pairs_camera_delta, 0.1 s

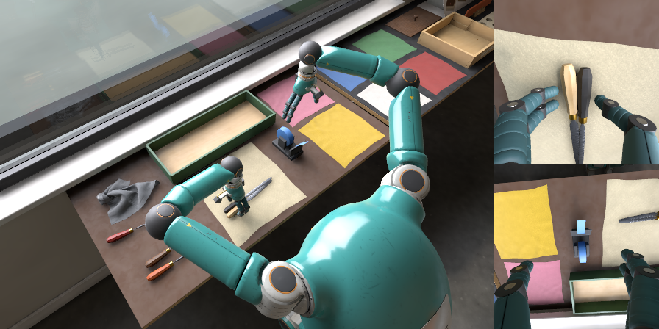R 201 -206 1239, 2 60 80, -79 49 -35, 126, tips 0 -75 146, 12 74 147, -12 74 147. L -42 151 1256, 3 60 80, -62 -61 49, 53, tips 0 36 145, 12 -35 147, -12 -35 147. Base. Camera 1119, -2 -60 -80

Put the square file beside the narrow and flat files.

R: position x=+0 y=+0 z=+0 | L: position x=-3 y=-9 z=-14 grip=-1 thumb thumb_x=+0 thumb_y=+0 thumb_z=+1 index index_x=+0 index_y=+0 index_z=+0
